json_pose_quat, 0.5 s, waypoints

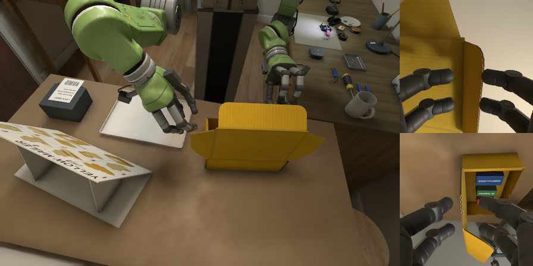R 611 -185 246, 4 53 -85, -100 5 -2, 30, tips 19 -23 147, 18 23 147, -18 23 146, -18 -23 147. L 552 74 242, 99 -4 -14, 14 0 99, 28, tips 19 23 131, 18 -21 130, -18 -21 130, -18 23 131. Base. Camera 920 -183 642, -56 6 -82, 3 100 6
{"right": {"position": [0.611, -0.185, 0.246], "rotation": [0.205, -0.664, 0.695, 0.184], "gripper": 0.030, "thumb": [0.019, -0.023, 0.147], "index": [0.018, 0.023, 0.147], "middle": [-0.018, 0.023, 0.146], "ring": [-0.018, -0.023, 0.147]}, "left": {"position": [0.552, 0.074, 0.242], "rotation": [0.474, 0.544, 0.523, 0.454], "gripper": 0.028, "thumb": [0.019, 0.023, 0.131], "index": [0.018, -0.021, 0.130], "middle": [-0.018, -0.021, 0.130], "ring": [-0.018, 0.023, 0.131]}, "base": [0.000, 0.000, 0.000]}

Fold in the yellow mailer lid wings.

{"right": {"position": [0.611, -0.185, 0.245], "gripper": 0.029, "middle": [-0.018, 0.023, 0.147]}, "left": {"position": [0.538, 0.147, 0.245], "rotation": [0.272, 0.673, 0.640, 0.251], "gripper": 0.030, "index": [0.018, -0.023, 0.131], "middle": [-0.018, -0.023, 0.131]}, "base": [0.001, 0.000, 0.000]}
